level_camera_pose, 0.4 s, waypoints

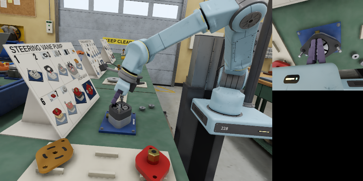R -58 222 623, -40 92 0, 0 0 100, 3. Camera 312, 3 28 96, 100 -9 0
R485556406460592500500500600003

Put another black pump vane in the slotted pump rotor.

R486558406460592500500500600013
